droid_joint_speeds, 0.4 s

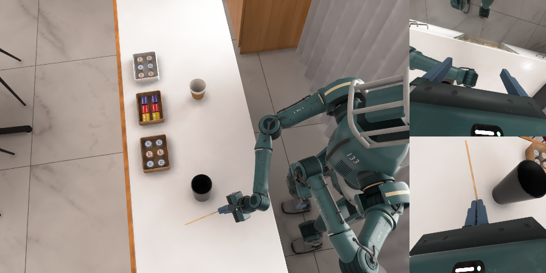R joints 75 -8 -93 64 -145 83 59, 577 81 967, 64 -16 -75, 22 -90 38, 2. L joints 124 39 -90 116 124 -97 79, 331 122 1229, 0 0 -100, 0 100 0, 110. Torso joints 471. Camera 702 505 2515, -6 -45 -89, -99 16 -1

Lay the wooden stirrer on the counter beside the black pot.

[-0.25, -0.14, -0.08, -0.39, -0.10, -0.23, 0.20, 0.99, 0.00, 0.00, 0.00, 0.00, 0.00, 0.00, 0.00, 0.00, 0.001]
